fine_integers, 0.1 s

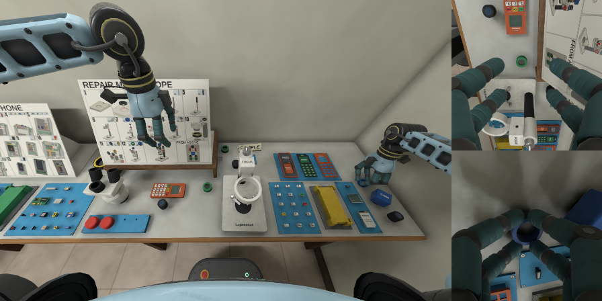R 426 -566 822, -22 0 -97, -97 -1 22, 2, tips 19 -10 130, 19 9 129, -19 10 130, -19 -12 130. L 424 168 1085, 0 0 -100, 100 -2 0, 42, tips 19 29 131, 19 -29 131, -19 -30 131, -19 30 131. Base. Head 0 50. Camera 130 -1 1368, 64 0 -77, 0 -100 0
42615,-56574,82189,21125,-20948,-2409,246,1881,-994,12968,1857,872,12921,-1857,1030,12974,-1857,-1240,13028,42394,16751,108520,22388,21993,-58,4235,1857,2923,13077,1857,-2932,13116,-1857,-2963,13123,-1857,2971,13099,0,0,0,-13,8717

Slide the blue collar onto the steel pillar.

42621,-56596,82096,21129,-20950,-2402,0,1867,-458,12711,1857,51,12543,-1857,-49,12539,-1857,-53,12538,42396,16763,108514,22388,21993,-58,4322,1857,2928,13073,1857,-3031,13111,-1857,-2966,13153,-1857,3023,13099,-1,4,0,-33,8710
